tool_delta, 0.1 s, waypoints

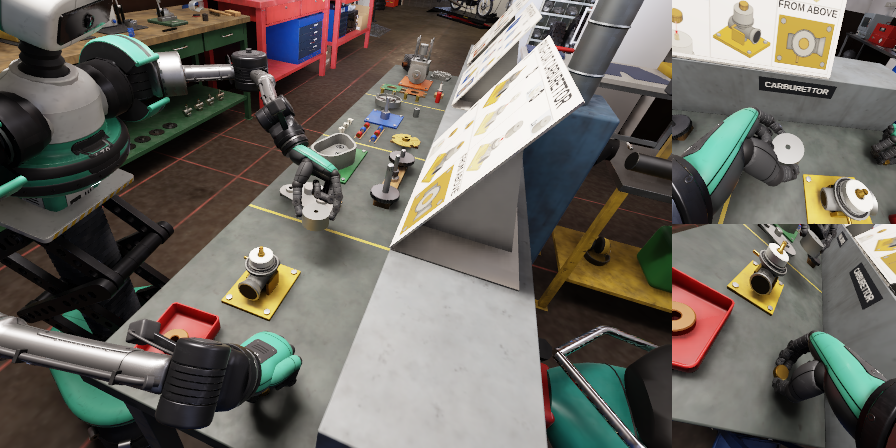R -64 521 262, -1 100 -1, 48 1 88, 18, tips 15 31 124, 24 63 125, 7 65 125, -10 42 56, -22 41 51. L 0 418 559, -3 72 -70, -100 1 5, 31, tips 15 -15 124, 15 -78 126, 7 -44 66, -10 -40 58, -21 -40 53. Camera 537, 6 62 78, 100 -9 0

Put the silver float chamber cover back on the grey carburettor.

R499501500498500501485t501509498i499496499m499496499r500500500l501500500 L540525499501500499486t500485498i502516498m500500498r500499498l500500500
